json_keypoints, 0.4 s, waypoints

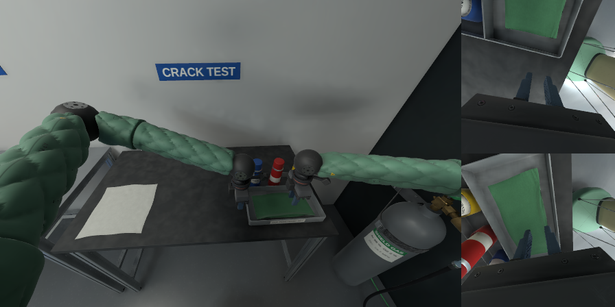R 534 -291 110, 0 0 -100, -100 -1 0, 26. L 532 -69 106, 0 0 -100, -100 -1 0, 26. Base. Camera 148 -9 692, 77 -4 -64, -6 -100 0
{"right": {"points": [534.4, -290.8, 229.5, 557.1, -290.8, 109.5, 510.8, -291.1, 109.6]}, "left": {"points": [531.2, -68.4, 225.6, 509.0, -69.0, 105.5, 554.5, -68.7, 105.7]}, "base": [0.0, 0.0, 0.000]}

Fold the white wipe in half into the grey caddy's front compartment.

{"right": {"points": [551.5, -140.9, 230.3, 574.2, -140.6, 110.2, 527.8, -141.1, 110.4]}, "left": {"points": [547.2, 80.7, 227.1, 524.7, 80.0, 107.0, 570.3, 80.7, 107.1]}}
